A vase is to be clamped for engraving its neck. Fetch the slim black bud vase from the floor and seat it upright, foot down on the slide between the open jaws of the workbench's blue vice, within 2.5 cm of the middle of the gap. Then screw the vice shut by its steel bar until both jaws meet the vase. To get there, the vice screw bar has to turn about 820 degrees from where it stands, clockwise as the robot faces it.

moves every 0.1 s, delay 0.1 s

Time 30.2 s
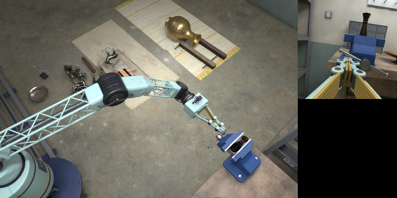C560 R596783365566500425425499434000e454713385

R498488498
hold
hold
hold
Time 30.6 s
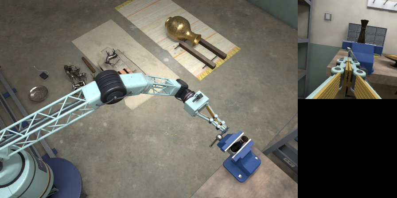C560 R596777365567501425425500433000e453708385

R498494498
R495489495
R492484493
R491485492
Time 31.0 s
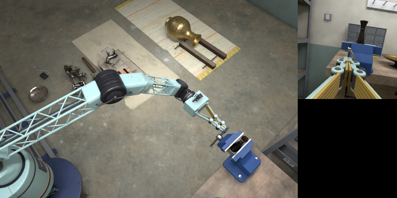C560 R595776364567500425425499433000e453706384

R492491493
R493494494
R496497496
hold
